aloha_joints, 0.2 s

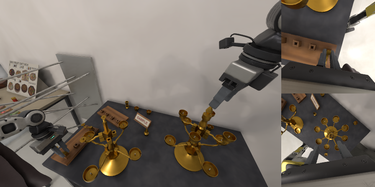R joints 135 78 -103 126 110 -99 29, 333 -298 369, 19 7 -98, 34 -94 0, 59. L joints 70 52 -88 81 96 -74 -94, 457 274 65, -14 -24 -96, -87 50 0, 13. Torso joints 464. Base. Head -11 33. Camera 128 -17 557, 82 -16 -54, -19 -98 0
[1.216, 0.910, -1.541, 1.414, 1.678, -1.299, -1.647, 0.12, 2.351, 1.367, -1.801, 2.192, 1.919, -1.733, 0.513, 0.53, 0.464, 0.000, 0.000, 0.000, -0.193, 0.573]

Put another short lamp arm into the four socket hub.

[1.209, 0.910, -1.544, 1.420, 1.662, -1.283, -1.640, 0.00, 2.351, 1.367, -1.801, 2.192, 1.919, -1.732, 0.512, 0.53, 0.464, 0.000, 0.000, 0.000, -0.193, 0.573]
